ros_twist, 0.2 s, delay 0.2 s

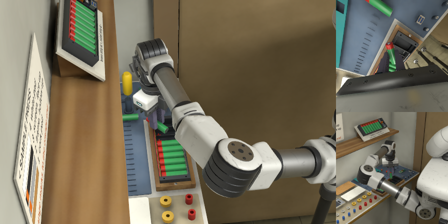R 610 -315 64, -5 -2 -100, -86 -51 5, 16. Camera 899 635 1021, -23 -69 -68, -95 32 0

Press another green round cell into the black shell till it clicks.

twist: {linear: {x: -0.041, y: 0.037, z: -0.026}, angular: {x: 0.17, y: 0.07, z: 1.39}}
gripper: {position: 0.009}
